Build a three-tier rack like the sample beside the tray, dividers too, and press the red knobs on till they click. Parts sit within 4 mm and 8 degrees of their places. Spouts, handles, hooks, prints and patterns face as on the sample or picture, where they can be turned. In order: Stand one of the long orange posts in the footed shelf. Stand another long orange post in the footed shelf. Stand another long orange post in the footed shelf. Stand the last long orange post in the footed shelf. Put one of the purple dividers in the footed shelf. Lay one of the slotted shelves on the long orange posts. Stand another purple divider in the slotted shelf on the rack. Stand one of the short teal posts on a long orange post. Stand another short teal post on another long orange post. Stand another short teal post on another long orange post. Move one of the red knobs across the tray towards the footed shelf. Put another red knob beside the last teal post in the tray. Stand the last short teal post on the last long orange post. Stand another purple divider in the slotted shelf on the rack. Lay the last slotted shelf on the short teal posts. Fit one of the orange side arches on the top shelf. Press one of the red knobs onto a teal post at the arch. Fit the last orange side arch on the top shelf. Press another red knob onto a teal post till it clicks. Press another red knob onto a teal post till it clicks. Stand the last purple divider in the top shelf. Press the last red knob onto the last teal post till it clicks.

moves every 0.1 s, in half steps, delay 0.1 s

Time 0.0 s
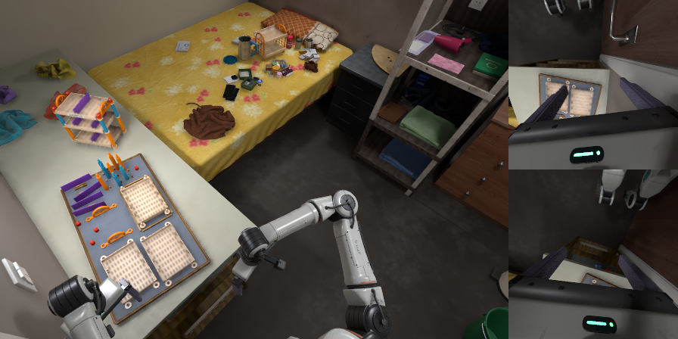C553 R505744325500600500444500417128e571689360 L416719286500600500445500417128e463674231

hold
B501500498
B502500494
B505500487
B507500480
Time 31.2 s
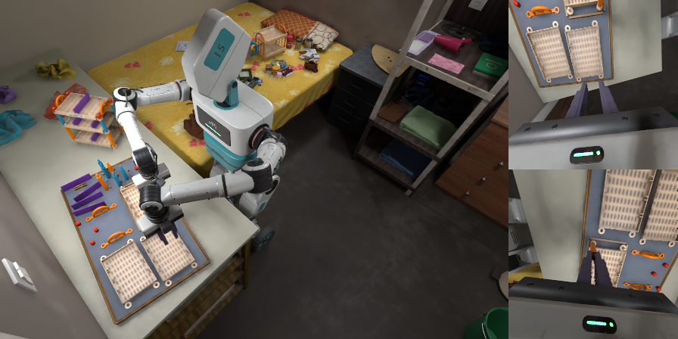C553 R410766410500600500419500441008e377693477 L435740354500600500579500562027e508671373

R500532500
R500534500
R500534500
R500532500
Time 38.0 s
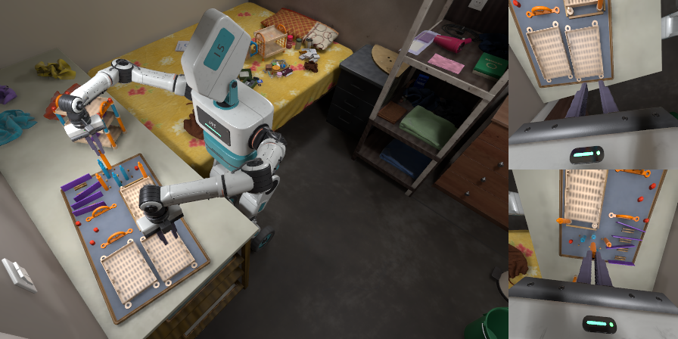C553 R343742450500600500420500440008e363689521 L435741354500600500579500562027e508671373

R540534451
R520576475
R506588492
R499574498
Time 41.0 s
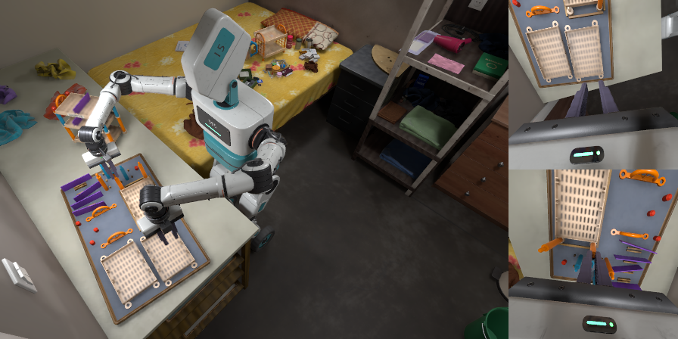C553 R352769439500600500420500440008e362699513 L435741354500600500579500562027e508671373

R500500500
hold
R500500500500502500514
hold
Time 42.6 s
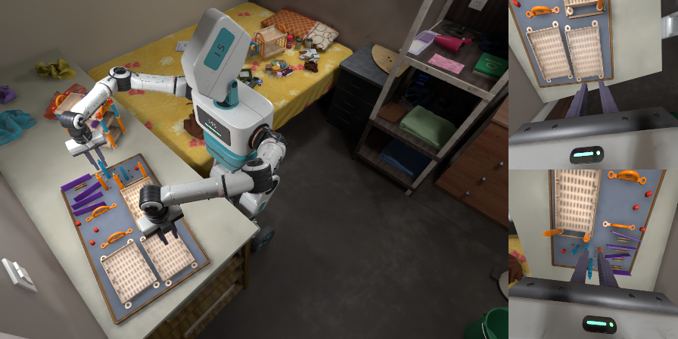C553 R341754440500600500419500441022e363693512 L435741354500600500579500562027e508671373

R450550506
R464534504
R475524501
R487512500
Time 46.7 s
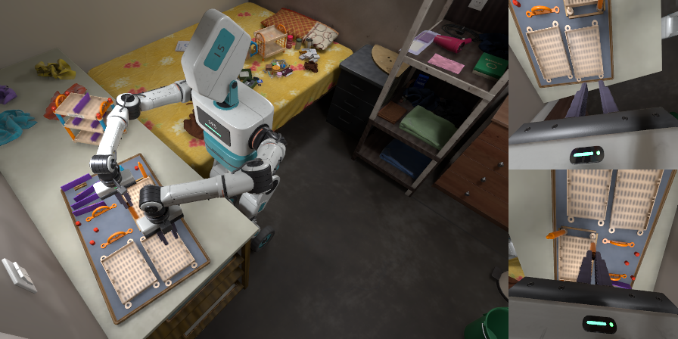C553 R383759395500600500419500441008e382695470 L435741354500600500579500562027e508671373

R510512493
hold
hold
hold
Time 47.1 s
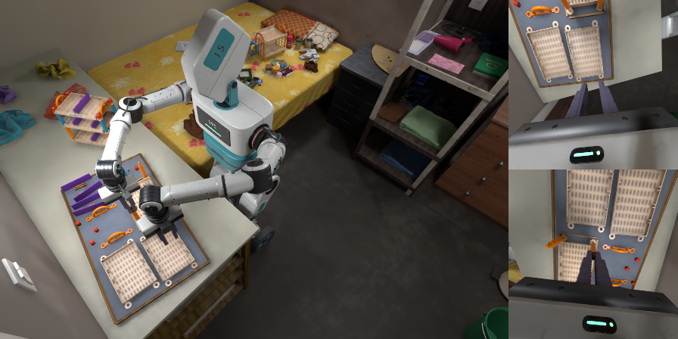C553 R386761393500600500419500441008e384696468 L435741354500600500579500562027e508671373

hold
R500506500
R502514499500498500500
R502518499
R499516498
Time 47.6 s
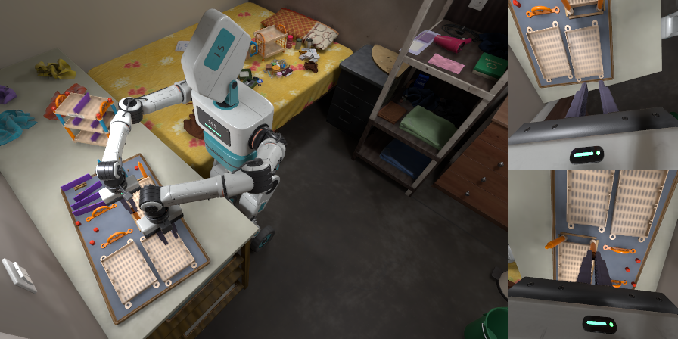C553 R386763393500600500420500440008e384697468 L435741354500600500579500562027e508671373

R500516500
R500518500
R500526500
R498532501e498506501
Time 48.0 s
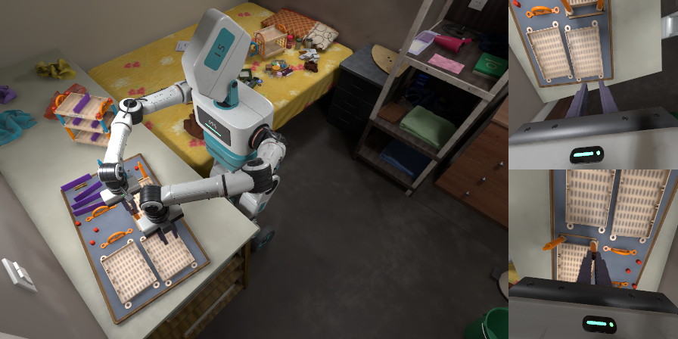C553 R386765393500600500420500440008e384698468 L435740354500600500579500562027e508671373

R498536501
R500538500
R500540500
R498538501
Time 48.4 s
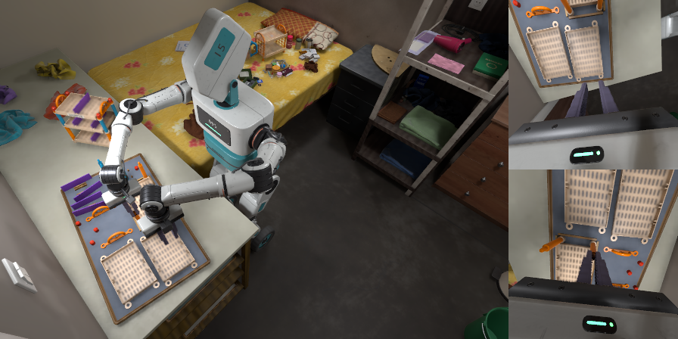C553 R386769393500600500420499440008e384699468 L435741354500600500579500562027e508671373

R498532501
R498530501
R498518501
R498504501
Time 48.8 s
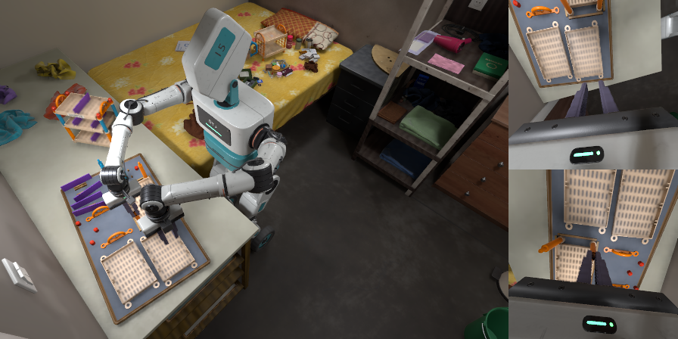C553 R386769393500600500420500440008e384699468 L435740354499600500579501562027e508671373

R498502501
R500502500
hold
hold
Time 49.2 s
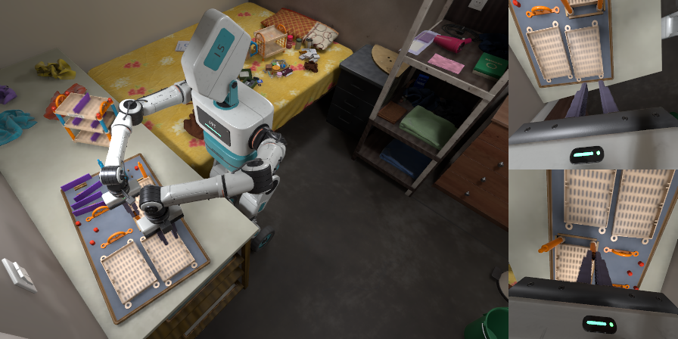C553 R386769393500600500420500440008e383699468 L435741354500600500579500562027e508671373

R500502500500500500510
R500502500500500500509
hold
hold
R500496500
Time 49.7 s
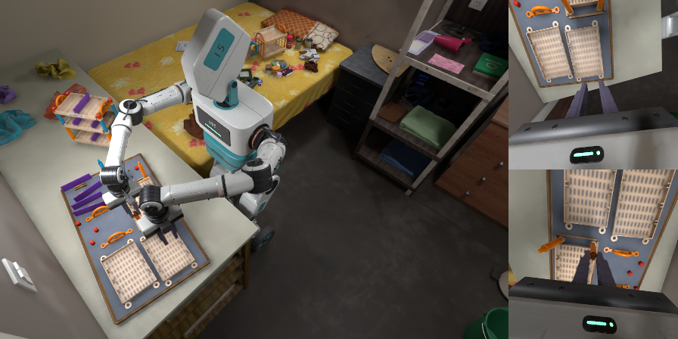C553 R386770393500600500420500440017e383699468 L435741354500600500579500562027e508671373

R500478500
R498458501500502500500
R487444512499514498500
R471440529497526497500
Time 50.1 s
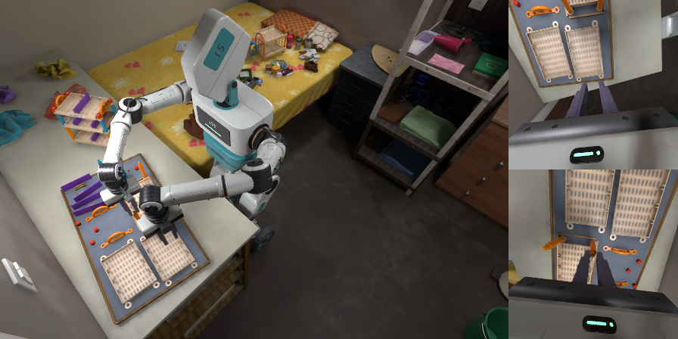C553 R386763393500600500419500442017e384697468 L435741354500600500579500562027e508671373

R453460551495534497500
R440486566495536497500
R433508570497538497500
R431518570497538497500
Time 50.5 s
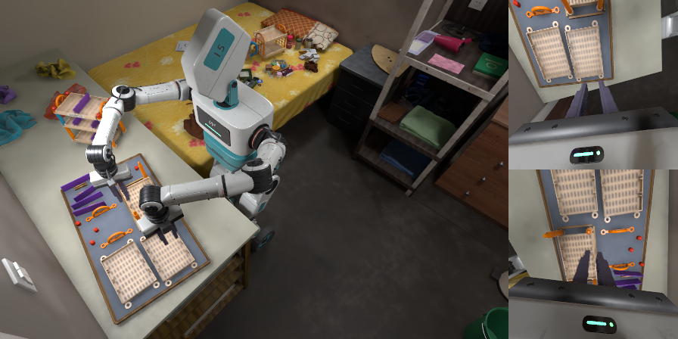C553 R375757405501600496407500464017e375692480 L435741354500600500579500562027e508671373

R430524568496536499500
R430526568496536499500
R427528563496538499500
R424528560496538499500
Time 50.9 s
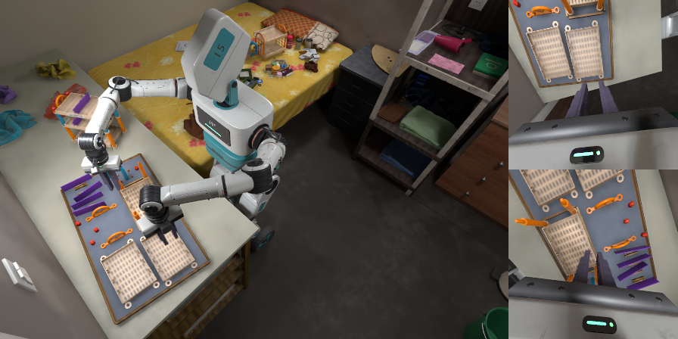C553 R360762420501600492400500492017e366695498 L435741354500600500579500562027e508671373

R420528555496538501500
R419528551496536501500e489512547
R415528546496536501500e492512538
R410526541496538501500e496510528
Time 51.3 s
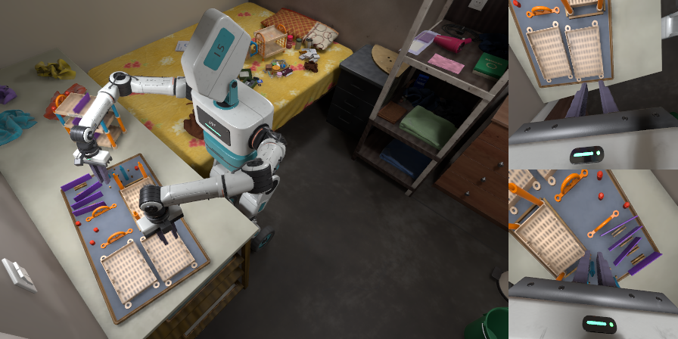C553 R342768431498599488402500520017e362698511 L435741354500600500579500562027e508671373

R407526538496538501500
R407526531495536504500
R406528528495536504500
R404528526497538503500
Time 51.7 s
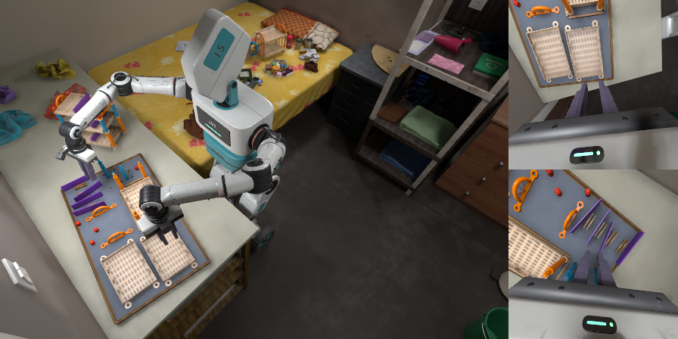C553 R322774439493599486412500547017e361701515 L435741354500600500579500562027e508671373

R405530524497538503500
R409532523495536506500
R421532521495532506500
R438532516497526505500
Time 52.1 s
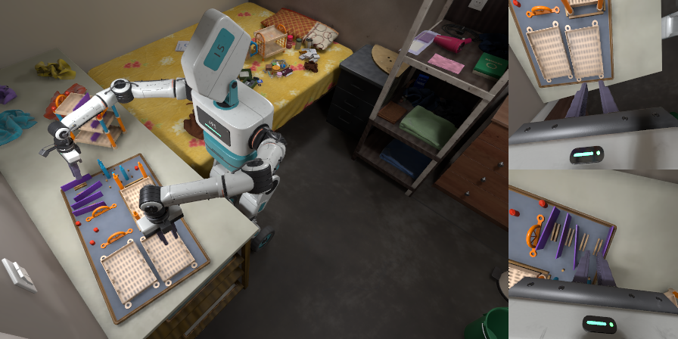C553 R302781445488598486428501569017e361707510 L435741354500600500579500562027e508671373

R459528508499520504500
R476524503499514504500
R488514501
hold
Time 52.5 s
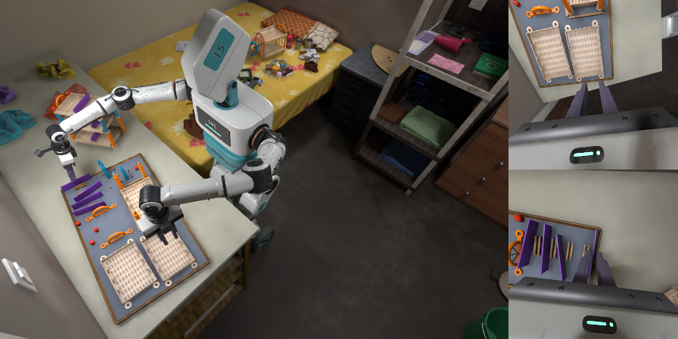C553 R294786447484598487438500578017e363711504 L435741354500600500579500562027e508671373

R499500498500500500500
hold
hold
hold
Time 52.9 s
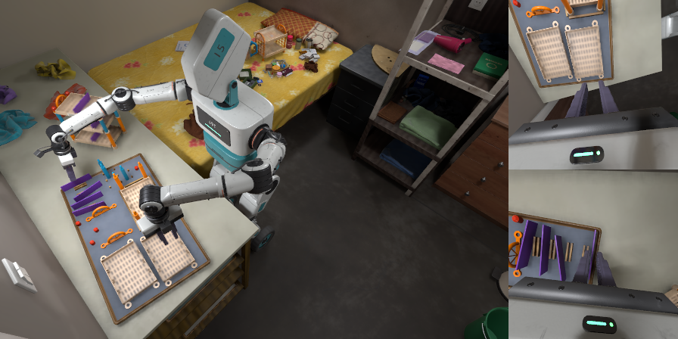C553 R294787447484598487438500579017e363712503 L435741354500600500579500562027e508671373

R502518499
R504536499500498500500
R504538499
R502528499
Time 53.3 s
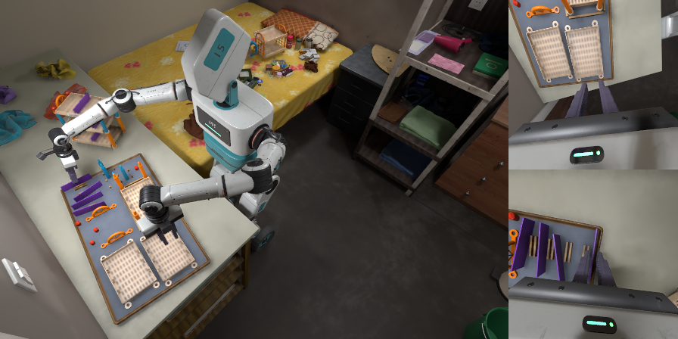C553 R294791447484598487437500578017e363714503 L435741354500600500579500562027e508671373

R500514500
hold
hold
R500500500500500500483
hold
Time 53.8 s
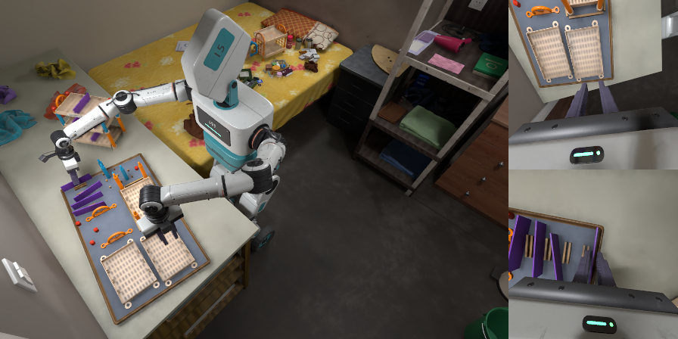C553 R294794447484598487437500578017e363716502 L435741354500600500579500562027e508671373

hold
hold
R500496500 L500504500
R500480500 L500516506
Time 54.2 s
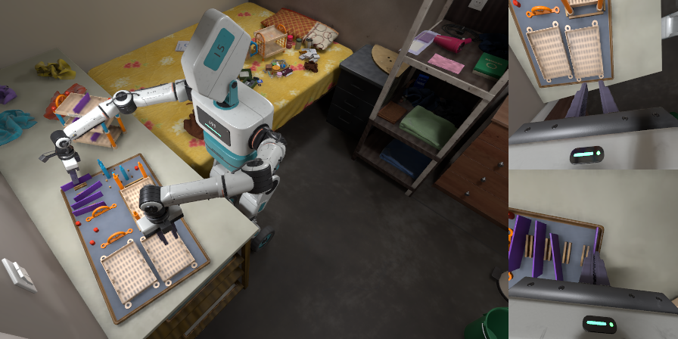C553 R294794447484598487437500578003e363716502 L435741354500600500579500562027e508671373

R501460498 L498534515
R509440489 L496554522
R520430477502502499500 L496570528
R539440455 L495580533
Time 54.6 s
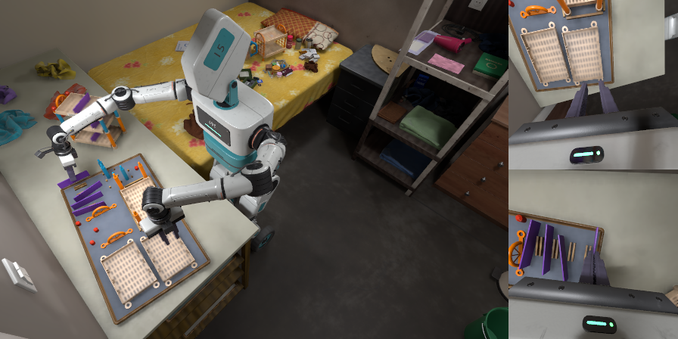C553 R296784445484598487437500578003e363711504 L434750358500600500579500562027e508673372

R556458434501500498500 L494584535e493536483
R563476423501500498500 L494586535
R566490420501500498500 L494586535
R569498421501502498500 L494586537
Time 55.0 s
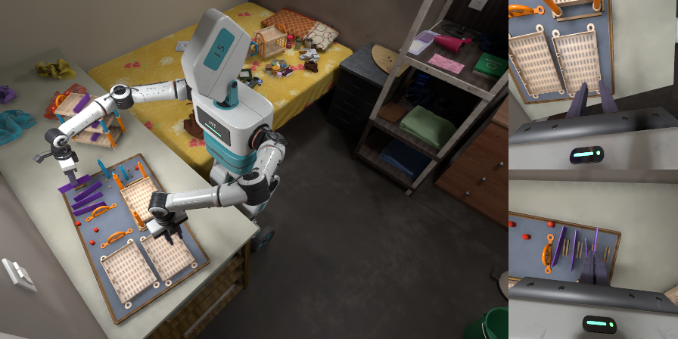C553 R308776431485598488438500578003e364706499 L433768365500600500579500562027e506680369

R572502425 L494584535
R578502433 L494576531500500500500
R586502445499500498500e509482481 L495562526
R595504462501500498500e505480494 L497544520e490534493
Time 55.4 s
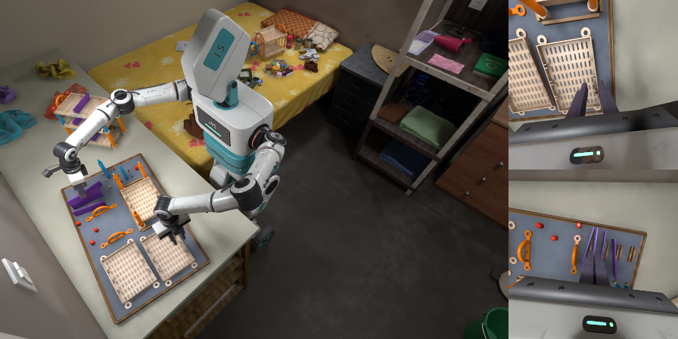C553 R324776415485598489439500579003e367705490 L432786372500600500579500562027e500686368

R600504479501502498500 L498530513
R603502497501502496500
R601502512 L499504502
R599504525
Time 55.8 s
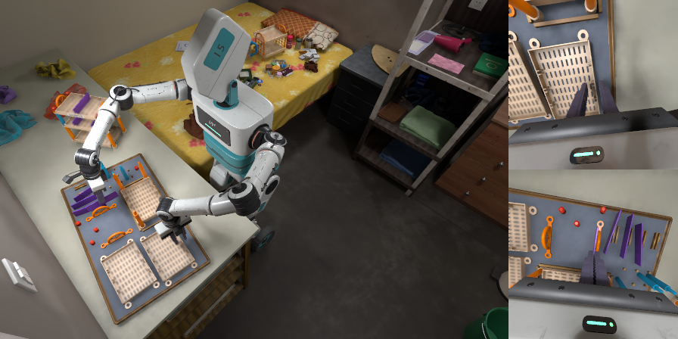C553 R346777412486599490440500580003e367700491 L431791375500600500579500562027e499691367

R599506533501502498500
R597506538503502497500
R595510539
R581514535503500497500
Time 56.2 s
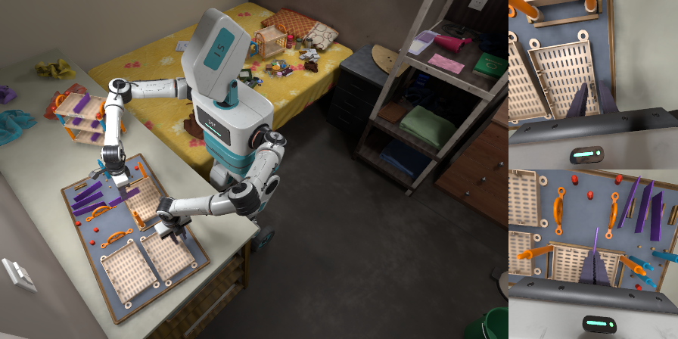C553 R367778419487599491440500580003e365697498 L431791375500600500579500562027e499691367

R566516526
R545520518501502498500
R528520510e501500498
R512514505
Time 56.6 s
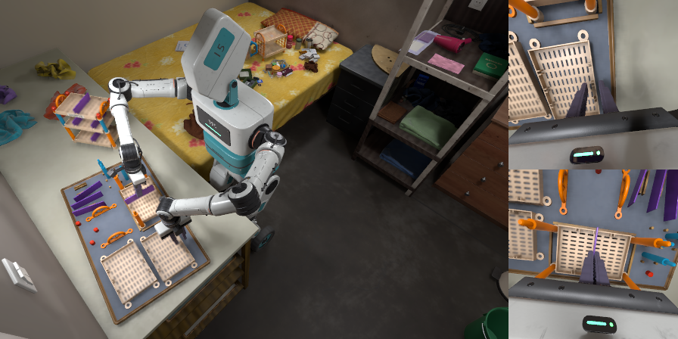C553 R380782424488599492441500581003e365697499 L431791375500600500579500562027e499691367

hold
hold
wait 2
R500502500 L500502500
R500506500 L500504500
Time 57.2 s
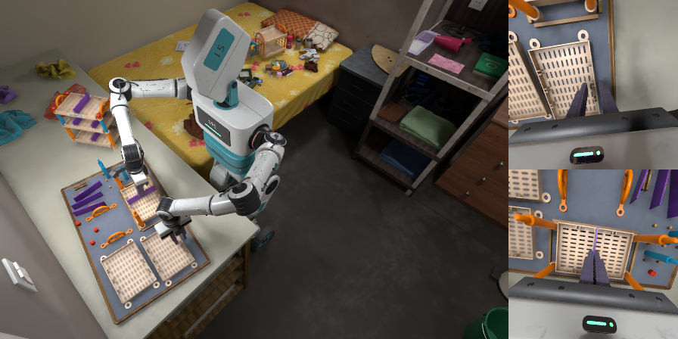C553 R381783424488599492441500581003e365697499 L431791375500600500579500562027e499692367

R501510502 L500508500
R501512502 L500510500
R498510501 L500508500
R495506497 L500508500
